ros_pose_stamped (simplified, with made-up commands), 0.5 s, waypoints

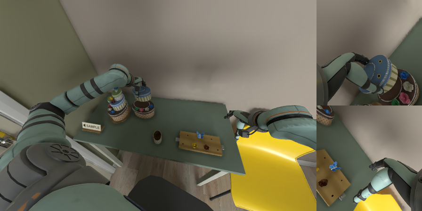R 472 -114 174, 1 0 -100, 90 43 1, 81, tips 13 -11 103, 18 88 105, 3 89 106. L 499 363 193, 11 1 -99, -99 -12 -11, 75, tips 12 4 105, 20 -84 105, 5 -84 106. Base. Head 27 42. Camera 126 38 581, 59 34 -74, 45 -89 -5
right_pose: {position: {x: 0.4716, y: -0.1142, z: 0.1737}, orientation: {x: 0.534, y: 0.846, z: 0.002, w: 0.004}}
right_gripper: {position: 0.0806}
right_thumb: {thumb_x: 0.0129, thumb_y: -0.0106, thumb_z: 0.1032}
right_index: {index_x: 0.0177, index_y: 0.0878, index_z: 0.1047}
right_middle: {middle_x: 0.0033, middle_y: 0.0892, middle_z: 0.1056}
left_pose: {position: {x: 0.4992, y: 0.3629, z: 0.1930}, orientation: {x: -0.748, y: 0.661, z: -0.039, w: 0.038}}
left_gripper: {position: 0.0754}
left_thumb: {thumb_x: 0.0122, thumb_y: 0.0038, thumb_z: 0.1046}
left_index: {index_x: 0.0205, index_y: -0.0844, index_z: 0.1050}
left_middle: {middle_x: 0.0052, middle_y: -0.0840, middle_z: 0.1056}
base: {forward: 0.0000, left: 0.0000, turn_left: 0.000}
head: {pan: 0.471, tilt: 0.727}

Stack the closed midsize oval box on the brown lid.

right_pose: {position: {x: 0.4716, y: -0.1137, z: 0.1737}, orientation: {x: 0.534, y: 0.846, z: 0.002, w: 0.004}}
right_thumb: {thumb_x: 0.0129, thumb_y: -0.0106, thumb_z: 0.1033}
right_index: {index_x: 0.0177, index_y: 0.0884, index_z: 0.1047}
right_middle: {middle_x: 0.0033, middle_y: 0.0893, middle_z: 0.1056}
left_pose: {position: {x: 0.4962, y: 0.3824, z: 0.1507}, orientation: {x: -0.750, y: 0.660, z: -0.038, w: 0.038}}
left_gripper: {position: 0.0604}
left_thumb: {thumb_x: 0.0128, thumb_y: -0.0143, thumb_z: 0.1059}
left_index: {index_x: 0.0196, index_y: -0.0737, index_z: 0.1068}
left_middle: {middle_x: 0.0050, middle_y: -0.0769, middle_z: 0.1063}
base: {forward: 0.0000, left: -0.0001, turn_left: 0.000}
head: {pan: 0.470, tilt: 0.727}
